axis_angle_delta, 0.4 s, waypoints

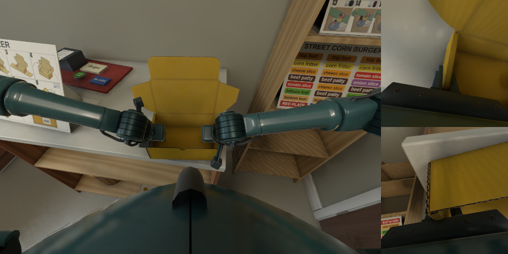R 433 -89 22, 50 0 -87, 2 100 1, 22. L 440 129 22, 50 -2 -86, -3 -100 0, 9. Base. Head 0 50. Camera 104 0 473, 64 0 -77, 0 -100 0

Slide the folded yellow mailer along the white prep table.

right position: -2.2 -0.1 3.6; rotation: -0.51 -0.86 -0.07 2.1; gripper: 2.5
left position: 0.3 0.1 -0.2; rotation: -0.08 -0.99 -0.10 1.9; gripper: 0.0
base: 0.0 0.0 0.0
head: -0.1 -0.1
